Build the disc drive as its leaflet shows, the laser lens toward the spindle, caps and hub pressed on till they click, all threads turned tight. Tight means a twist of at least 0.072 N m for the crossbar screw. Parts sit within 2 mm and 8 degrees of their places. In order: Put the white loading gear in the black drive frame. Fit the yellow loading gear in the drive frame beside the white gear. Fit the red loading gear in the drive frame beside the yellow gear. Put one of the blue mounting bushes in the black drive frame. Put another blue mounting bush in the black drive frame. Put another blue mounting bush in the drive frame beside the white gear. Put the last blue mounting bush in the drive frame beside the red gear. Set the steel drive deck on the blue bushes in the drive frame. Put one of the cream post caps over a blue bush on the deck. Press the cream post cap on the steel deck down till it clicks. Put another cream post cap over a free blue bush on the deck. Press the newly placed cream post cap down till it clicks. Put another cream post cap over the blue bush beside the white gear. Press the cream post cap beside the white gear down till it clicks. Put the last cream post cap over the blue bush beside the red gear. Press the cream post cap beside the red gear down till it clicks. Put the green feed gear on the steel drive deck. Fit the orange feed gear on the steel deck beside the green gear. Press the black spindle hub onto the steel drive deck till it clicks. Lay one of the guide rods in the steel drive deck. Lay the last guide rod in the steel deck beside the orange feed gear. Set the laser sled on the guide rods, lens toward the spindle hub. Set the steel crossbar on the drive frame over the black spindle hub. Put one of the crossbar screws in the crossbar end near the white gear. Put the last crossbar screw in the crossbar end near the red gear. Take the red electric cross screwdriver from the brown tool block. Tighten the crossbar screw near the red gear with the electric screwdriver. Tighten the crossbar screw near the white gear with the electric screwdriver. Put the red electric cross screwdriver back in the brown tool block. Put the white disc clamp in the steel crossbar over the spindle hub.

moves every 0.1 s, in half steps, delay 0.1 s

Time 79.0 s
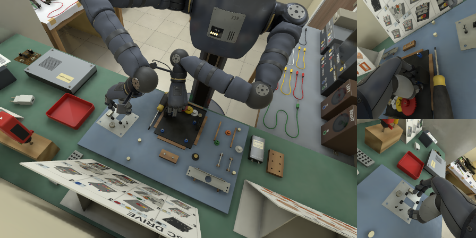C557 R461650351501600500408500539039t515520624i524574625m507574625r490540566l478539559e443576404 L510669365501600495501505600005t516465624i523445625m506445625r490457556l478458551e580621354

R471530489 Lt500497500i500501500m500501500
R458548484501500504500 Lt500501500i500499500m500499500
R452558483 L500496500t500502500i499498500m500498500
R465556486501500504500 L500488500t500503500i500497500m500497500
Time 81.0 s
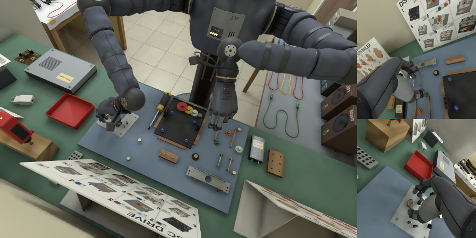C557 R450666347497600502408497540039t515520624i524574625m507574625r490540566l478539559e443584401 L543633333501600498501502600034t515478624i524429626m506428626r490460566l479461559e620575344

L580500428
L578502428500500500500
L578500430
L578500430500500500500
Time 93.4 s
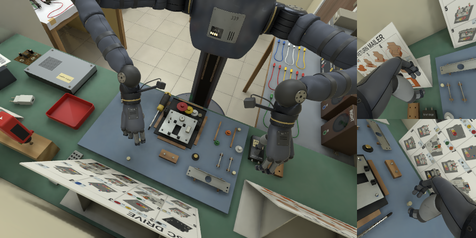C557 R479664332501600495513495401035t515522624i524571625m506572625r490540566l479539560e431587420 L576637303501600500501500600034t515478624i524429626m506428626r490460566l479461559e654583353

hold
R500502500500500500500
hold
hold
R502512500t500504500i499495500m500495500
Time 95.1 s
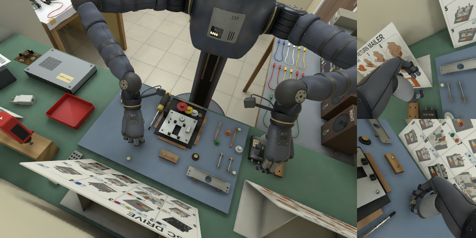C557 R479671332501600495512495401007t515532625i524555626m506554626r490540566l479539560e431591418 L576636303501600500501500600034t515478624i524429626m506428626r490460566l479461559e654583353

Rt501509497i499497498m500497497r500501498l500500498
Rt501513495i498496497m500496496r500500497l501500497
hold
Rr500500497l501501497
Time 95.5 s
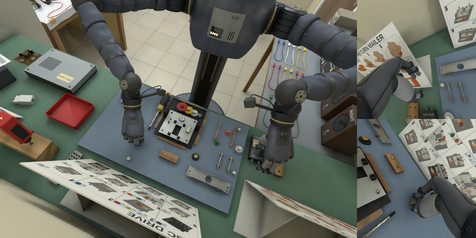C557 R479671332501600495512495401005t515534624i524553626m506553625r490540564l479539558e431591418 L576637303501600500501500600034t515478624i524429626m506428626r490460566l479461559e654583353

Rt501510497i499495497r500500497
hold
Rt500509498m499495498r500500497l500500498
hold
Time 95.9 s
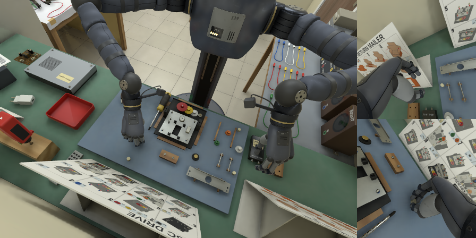C557 R479671332501600495512495401004t516535624i524554625m506554625r490540561l479540555e431592418 L576636303501600500501500600034t515478624i524429626m506428626r490460566l479461559e654583353

hold
Rr500501498l500501498
hold
hold
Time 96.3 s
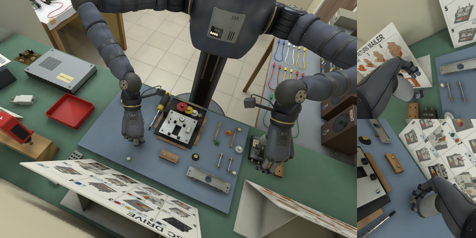C557 R479671332501600495512495401004t515535624i524554625m506553625r490540558l479541553e431591418 L576636303501600500501500600034t515478624i524429626m506428626r490460566l479461559e654583353

R500492500t500508497r499501499l500501499
R500482500t500507497m500496498l500501499
R504462501t500507498r500501499
R513446506t500507498i499496499m500497499r500502499e498468509
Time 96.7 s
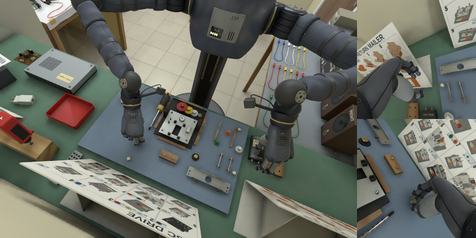C557 R479668332501600495512495401004t515535624i524554625m506553625r490541557l478542551e431591419 L576637303501600500501500600034t515478624i524429626m506428626r490460566l479461559e654583353

R540448519e500470502
R569460532t500507498e506484491
R585482539t500506498e510496480
R582502537e516506468
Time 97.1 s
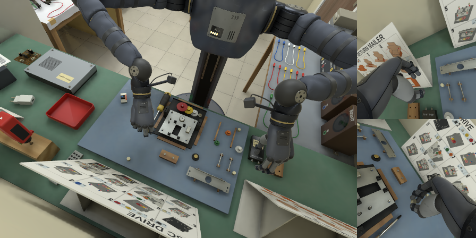C557 R490658337501600495512495401004t515535624i524554625m506554625r490543556l478542551e431586419 L576637303501600500501500600034t515478624i524429626m506428626r490460566l479461559e654583353

R560518525
R533528514
R514520508
R503508504
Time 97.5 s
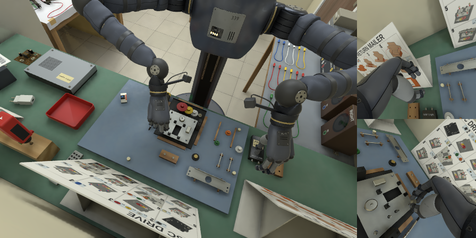C557 R501662342500600495512495401004t515535624i524554625m506554625r490543556l478542551e434588413 L576637303501600500501500600034t515478624i524429626m506428626r490460566l479461559e654583353

hold
R500500500
R500500500498498500500
R499502504489498506500
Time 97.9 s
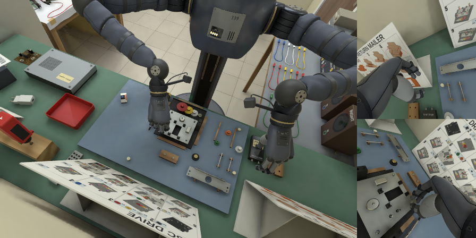C557 R501663342501600495512495401004t515535624i524554625m506554625r490543556l478542551e434589413 L576636303501600500501500600034t515478624i524429626m506428626r490460566l479461559e654583353

R500504508483500509500
R501504506487500507500
R500506502494500503500
R500508500
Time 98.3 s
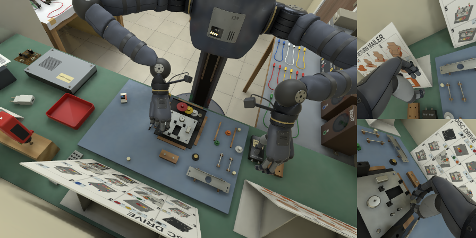C557 R501664343496599486513487402004t515535624i524554625m506554625r490543556l478542551e434592413 L576636303501600500501500600034t515478624i524429626m506428626r490460566l479461559e654583353

R500510500
hold
Rt500505499m500498499r500500501
Rt500504499i499497499l501499501
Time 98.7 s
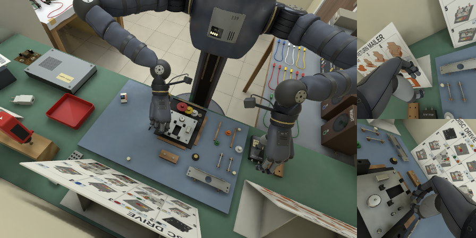C557 R501665343495599486513487402004t515535624i524554625m506554625r490543556l478542551e434593413 L576636303501600500501500600034t515478624i524429626m506428626r490460566l479461559e654583353

Rr500499502
Rt500503499i499498499m500499499
Rt500501500i500499500m500499500r500500499l500501500
Rt500499500i500501500m500501500
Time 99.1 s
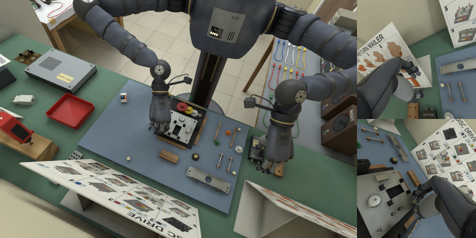C557 R501665343495599486513487402005t515534624i524554625m506554625r490542558l479541552e434593413 L576637303501600500501500600034t515478624i524429626m506428626r490460566l479461559e654583353

Rt500498500i500502500m500502500l500501499
Rt500497500i500504500m500504500
Rt500496500i500505500m500505500
Rt500489500i500514500m500515500r500499504l500498503
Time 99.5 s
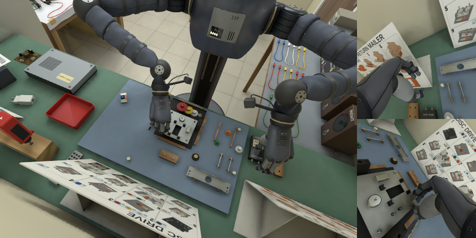C557 R501665343495599486513487402011t515531624i524557626m506557625r490543556l478542551e434593413 L576637303501600500501500600034t515478624i524429626m506428626r490460566l479461559e654583353

Ri500513500m500514500l500499503
Rt500494500i500510500r500497505l500499503
Rr500499506l501497504
Rl501498504
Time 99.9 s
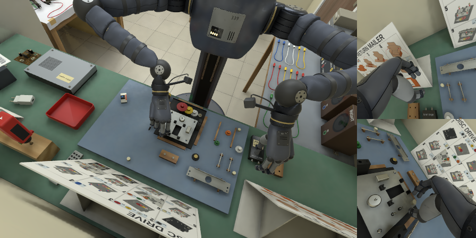C557 R501665343495599486513487402034t515522624i524571626m506571625r490540561l478541554e434593413 L576637303501600500501500600034t515478624i524429626m506428626r490460566l479461559e654583353

hold
Rr500500502l500500502
R500498500
R500496502l500500501
R498486502506500499500
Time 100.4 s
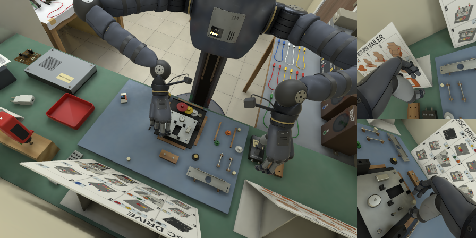C557 R501665343495599486513487402035t515522624i524571626m506572625r490540566l479539559e434593413 L576637303501600500501500600034t515478624i524429626m506428626r490460566l479461559e654583353

R495480507511500496500m501500500
R490484512517500495500e498466509
R485494519523500494500
R487500519520500496500
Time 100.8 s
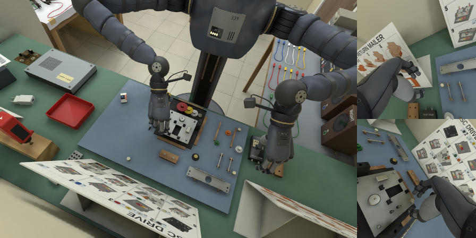C557 R500662345498600494513494401035t515522624i524571626m506572625r490540566l479539559e433588414 L576637303501600500501500600034t515478624i524429626m506428626r490460566l479461559e654583353

R491506516512500498500
R494512509
R497516505
R498520502
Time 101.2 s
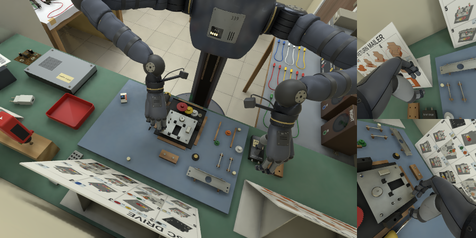C557 R498663348501600503513503401035t515522624i524571625m507572625r490540566l479539559e433586416 L576636303501600500501500600034t515478624i524429626m506428626r490460566l479461559e654583353

R498526502
R497532505
R497536505506500501500i500502501
R497534507i500503501
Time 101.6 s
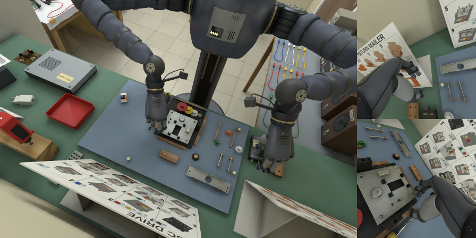C557 R498663347501600501513501401034t515522624i524570624m507572625r490540566l479539559e432588416 L577636303500600500501500600034t515478624i524429626m506428626r490460566l479461559e654583353

hold
Ri501504502
Ri501505503
hold
Ri501506503
hold
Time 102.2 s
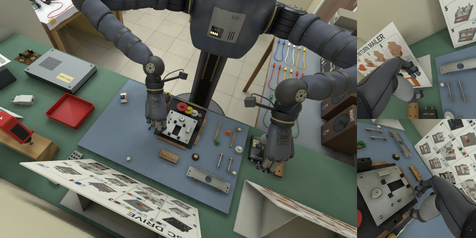C557 R498663347502600500513500401034t515522624i523569625m507572625r490540566l479539559e432588417 L577636303500600500501500600034t515478624i524429626m506428626r490460566l479461559e654583353

Ri501507502
hold
Ri502508502
hold
Ri502508502
Ri502509502
hold
hold
Ri502510502
hold
hold
Ri502510503
Ri502511503
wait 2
Ri502512501
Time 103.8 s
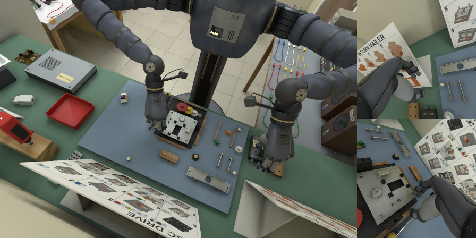C557 R498663348502600500513500401034t515522624i524570626m507572625r490540566l479539559e432588417 L577636303500600499501501600034t515478624i524429626m506428626r490460566l479461559e654583353

hold
hold
Ri502512501
hold
Ri502512502
Ri502512502
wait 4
Ri502513502
hold
hold
Ri502513503
hold
hold
R497526505
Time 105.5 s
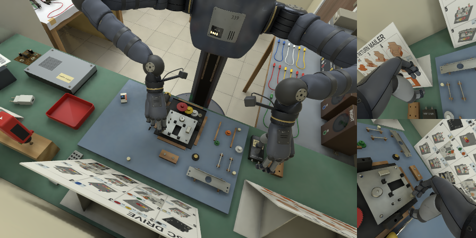C557 R498663348502600500513500401034t515522624i523571626m507572625r490540566l479539559e432588417 L577636303500600499501501600034t515478624i524429626m506428626r490460566l479461559e654583353

R497516505i503514501
R498508500
R500498498i502511500
R502490498i501508500
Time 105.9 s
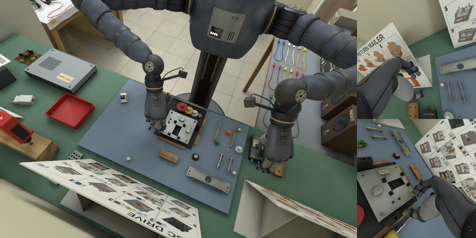C557 R498663349501600503513503401038t515522624i525578627m507572625r490540566l479539559e432587417 L576636303501600500501500600034t515478624i524429626m506428626r490460566l479461559e654583353

R499482496i499495499
R491476487i498489499e500480502
R478472472498500500500i498490499e502478502
R462480450496500501500i499494499e500486502
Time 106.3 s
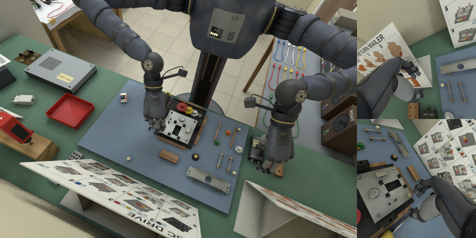C557 R496658346501600504513504401037t515522624i524575626m507572625r490540566l479539559e432585417 L576636303500600500501500600034t515478624i524429626m506428626r490460566l479461559e654583353

R448492432494500501500e503496495
R441498424494500499500e504500491
R440500422494500499500
R440504422494500499500
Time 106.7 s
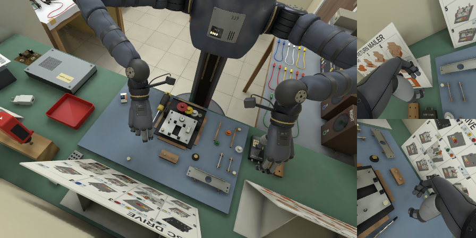C557 R485656331501600500513500401035t515522624i524571625m507572625r490540566l479539559e433583416 L576636303501600500501500600034t515478624i524429626m506428626r490460566l479461559e654583353

R443508423494500501500
R448526433494502501500
R459540447494502501500e515522473
R476546470e511522482
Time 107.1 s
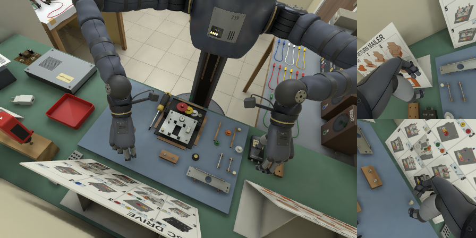C557 R473660316501600496513496401035t515522624i524571625m507572625r490540566l479539559e436586411 L576636303501600500501500600034t515478624i524429626m506428626r490460566l479461559e654583353

R492540489498500500500e506522489
R498524500e503512493
R500508502498500500500
hold
